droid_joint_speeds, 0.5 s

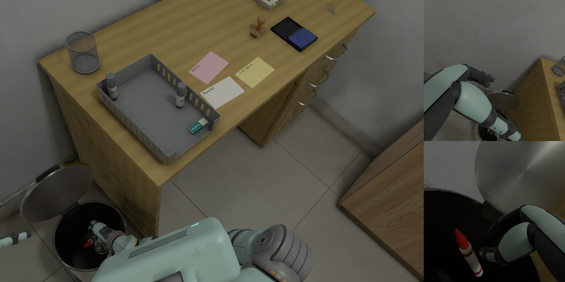R joints 50 12 -45 60 -32 -42 108, 630 -30 351, 35 17 -92, 94 -6 35, 17, tips 13 22 105, 18 52 105, 4 52 105. L joints 120 88 -46 128 118 -89 156, 539 117 984, 18 -80 -57, -85 -42 32, 81, tips 13 10 103, 18 -89 104, 3 -89 105. Torso joints 22. Camera 241 57 1583, 27 -46 -85, -70 -69 15

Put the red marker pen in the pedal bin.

[-0.13, 0.21, 0.11, 0.91, 0.72, -0.58, -0.55, 0.18, 0.000, -0.049, 0.000, 0.000, 0.056, 0.000, 0.000, 0.057, 0.001, 0.00, 0.00, 0.00, 0.00, 0.00, 0.00, 0.00, 0.00, 0.000, 0.000, 0.000, 0.000, 0.000, 0.000, 0.000, 0.000, 0.000, -0.001]
